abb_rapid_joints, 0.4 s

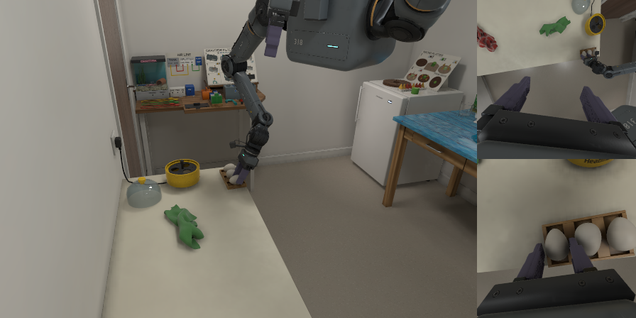R joints -4 53 -88 100 44 -49 -102, 158 -305 38, 41 -17 -89, -38 -92 0, 47. L joints 129 33 -89 129 -70 36 -25, 320 42 643, 1 -23 -97, -68 -71 16, 94. Torso joints 767. Base. Camera 927 675 760, -55 -70 -45, -78 62 -1
T_ROB_R: MoveAbsJ [-4.2,52.7,-88.1,100.1,44.3,-48.8,-102.0], vmax, fine, tool0;
T_ROB_R: g_MoveTo 47.4;
T_ROB_L: MoveAbsJ [128.7,32.7,-88.7,128.7,-69.8,35.7,-25.1], vmax, fine, tool0;
T_ROB_L: g_MoveTo 94.0;
Set_torso [766.5];
Set_base [0.0,0.0,0.0];

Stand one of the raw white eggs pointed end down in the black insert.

T_ROB_R: MoveAbsJ [-4.2,52.6,-87.9,99.6,43.8,-48.6,-101.7], vmax, fine, tool0;
T_ROB_R: g_MoveTo 44.3;
Set_base [-0.1,0.0,0.0];
